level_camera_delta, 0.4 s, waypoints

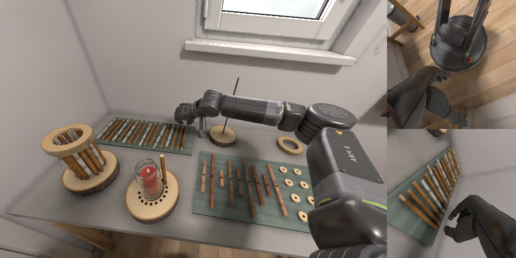R -13 398 507, 8 84 54, -99 0 15, 6, tips 15 32 124, 15 62 125, 7 43 74, -10 40 66, -22 39 60. L -298 632 -64, -48 88 -4, -88 -48 2, 96, tips 15 12 123, 21 -106 124, 4 -106 125, -13 -107 122, -28 -104 102. Base. Head -24 32. Camera 1271, 4 65 76, 100 -7 0

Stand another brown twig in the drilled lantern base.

R505545529504500500501t500500500i500499500m500500500r500500500l500500500 L500500500 B500500500
